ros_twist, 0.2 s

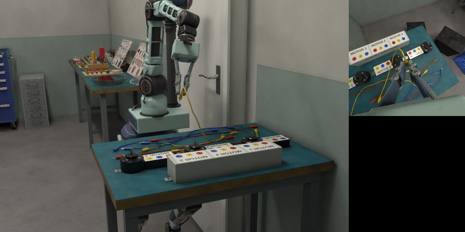R 554 -34 1068, 44 -27 -86, -21 -96 19, 11. Base. Camera 1827 -480 1333, -92 30 -26, 32 95 -2

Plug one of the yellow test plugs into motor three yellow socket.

twist: {linear: {x: 0.087, y: -0.179, z: -0.143}, angular: {x: 0.04, y: -0.60, z: -0.16}}
gripper: {position: 0.000}
cmd_vel: {linear: {x: 0.000, y: 0.000}, angular: {z: 0.00}}
